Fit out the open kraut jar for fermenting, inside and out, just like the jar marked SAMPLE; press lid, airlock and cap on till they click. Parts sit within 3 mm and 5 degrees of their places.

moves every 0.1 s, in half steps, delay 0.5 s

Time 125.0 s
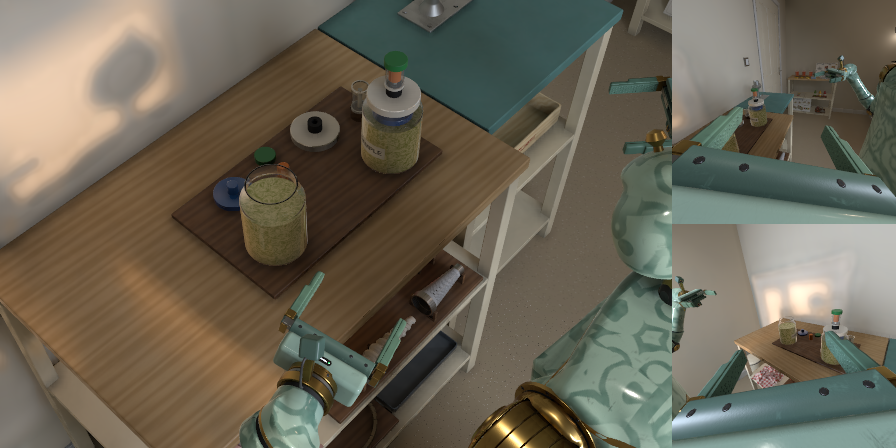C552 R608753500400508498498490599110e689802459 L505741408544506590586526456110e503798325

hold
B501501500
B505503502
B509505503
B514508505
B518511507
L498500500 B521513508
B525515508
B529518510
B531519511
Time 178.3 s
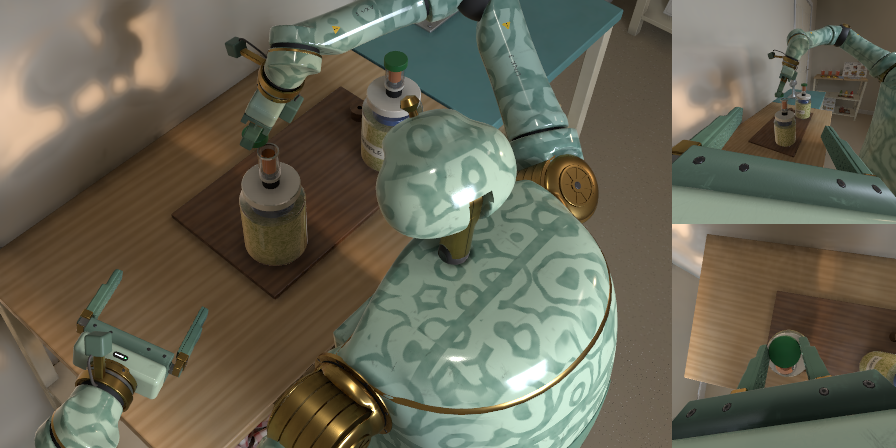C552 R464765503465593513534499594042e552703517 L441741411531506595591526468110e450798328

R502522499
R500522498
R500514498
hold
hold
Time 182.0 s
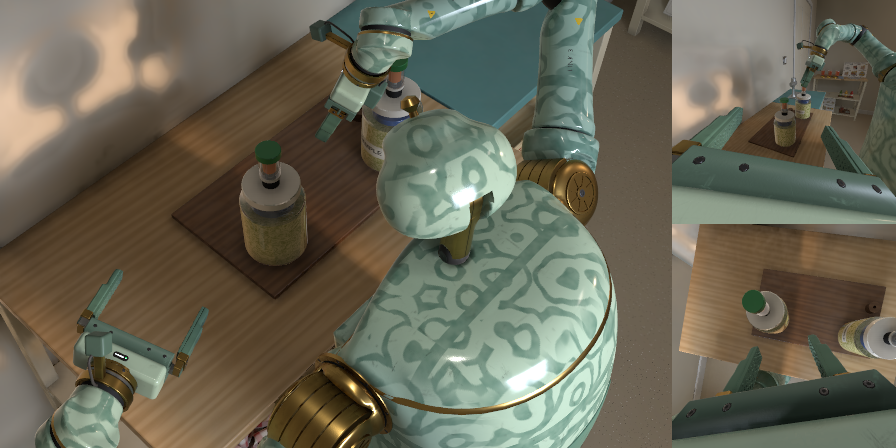C552 R496755502463592513534500594066e584702520 L441741411531506595591526468110e450798328

hold
hold
hold
hold
hold
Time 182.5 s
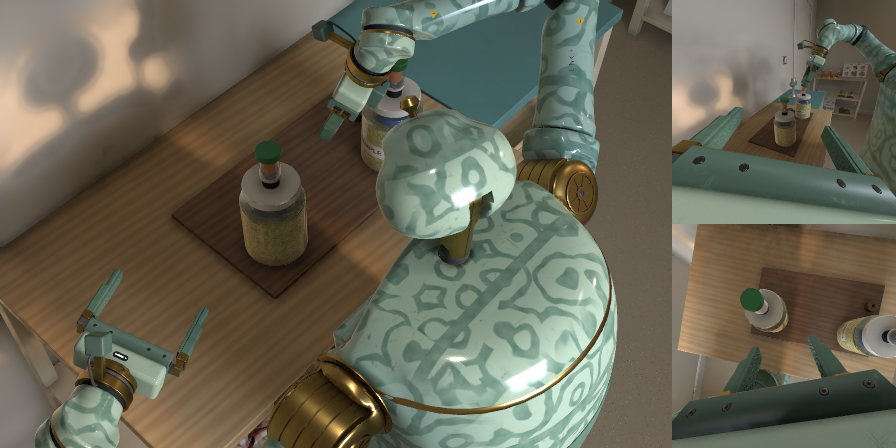C552 R496756502464592513534500594066e584702519 L441741411531506595591526468110e450798328

hold
hold
hold
hold
hold
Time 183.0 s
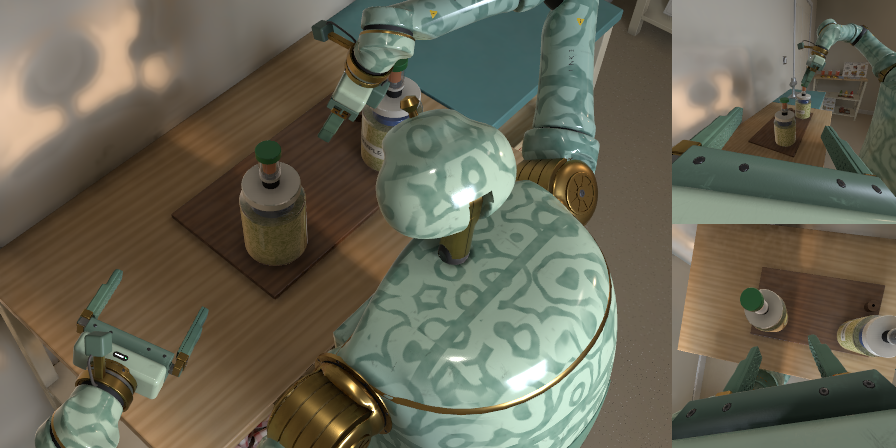C552 R496756502464592513534500594066e584702519 L441741411531506595591526468110e450798328

done
